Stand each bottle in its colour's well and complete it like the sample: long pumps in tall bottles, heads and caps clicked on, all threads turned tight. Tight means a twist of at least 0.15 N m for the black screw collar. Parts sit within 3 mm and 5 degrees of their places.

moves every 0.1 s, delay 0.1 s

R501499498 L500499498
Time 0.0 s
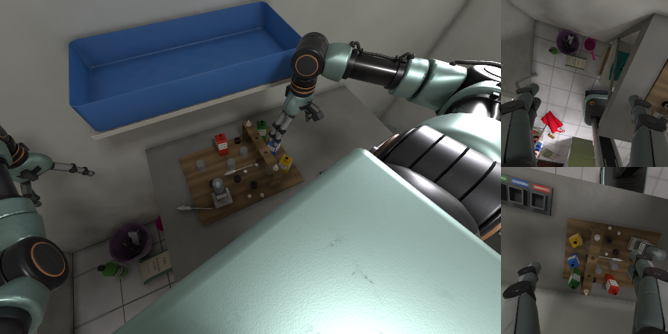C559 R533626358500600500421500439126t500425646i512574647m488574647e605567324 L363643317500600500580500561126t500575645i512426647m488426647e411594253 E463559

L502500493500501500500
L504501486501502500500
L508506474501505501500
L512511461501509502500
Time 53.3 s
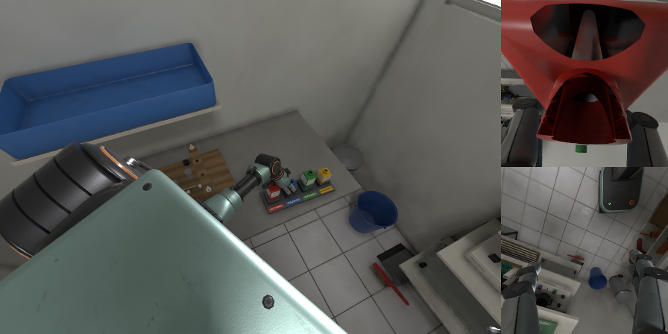C555 R630628230500600500423500564126t500425646i512574647m488574647e613570152 L543700365548586516465502594038t500528645i512472647m488472647e468628295 E540555

hold
L498500500501500500500t500485496i500513497m500513497
Lt500493499i500506499m500506499
Lt500501500i500499500m500499500
L498498500t500502500i500498500m500498500
L493488498t500503500i500497500m500497500
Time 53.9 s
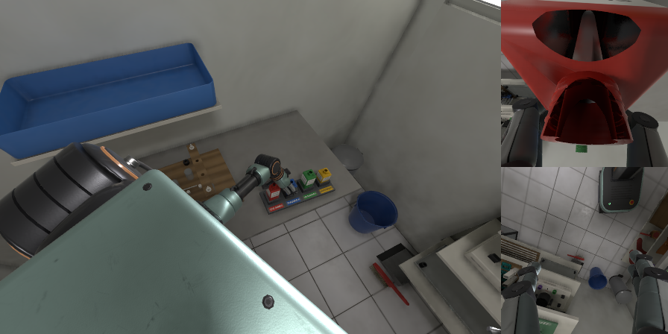C555 R630628230500600500423500564126t500425646i512574647m488574647e613569152 L543700365548586517465501594040t500529645i512471647m488472647e468628295 E540555

L486477496499498500500t500503500i500496500m500496500
L480465494496492500500t500505500i500495500m500495500
L475460492492483500500
L463462491488471501500
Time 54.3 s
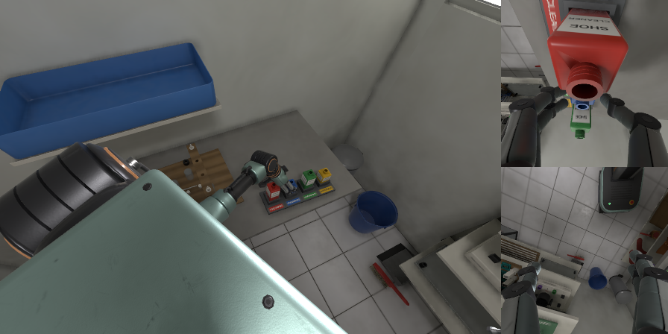C555 R630628229500600500423500564126t500425646i512574647m488574647e613569152 L539693364547587517463502593047t500532645i512468647m488468647e462629291 E540555

L451469490485461502500
L444478490485455503500t500501500
L440485489487452504500
L437489489489449504500
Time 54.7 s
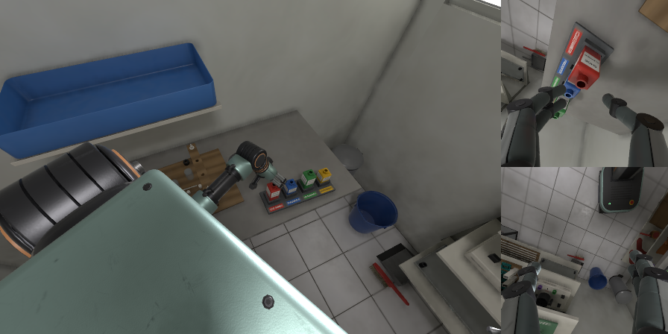C555 R630628230500600500423500564126t500425646i512574647m488574647e613569152 L523679360537591521427515567053t500535645i512465647m488465647e447630287 E540555

L438491489491449504500
L438492489494449503500
L440494490497450502500
L439495490499451502500
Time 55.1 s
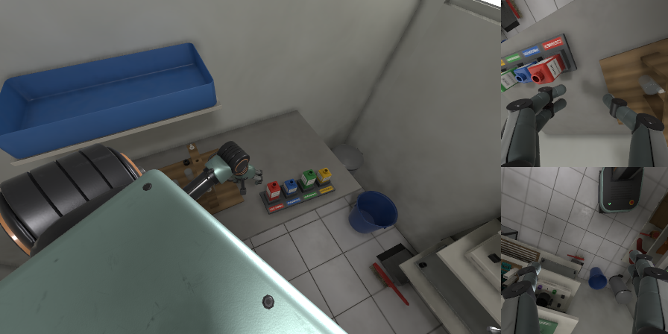C555 R630628230500600500423500564126t500425646i512574647m488574647e613570152 L494674355512596526402515490054t500536645i512465647m488465647e429625285 E540555

L440496490500453502500
L445498491502459501500
L450499492503464500500
L464502495503473499500
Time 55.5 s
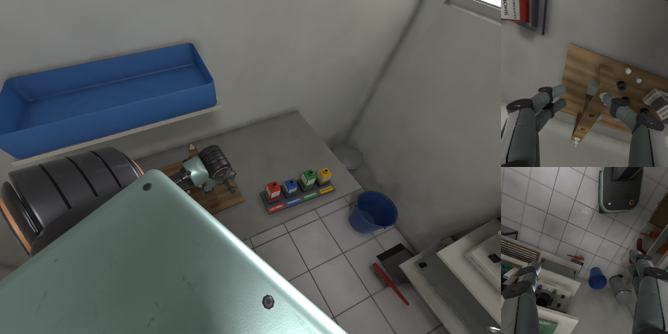C555 R630627230500600500423500564126t500425646i512574647m488574647e614570152 L469673351491596528428514431054t500536645i512465647m488465647e410613288 E540555

L477505498502482499500
L490504499501491499500
hold
L499500499
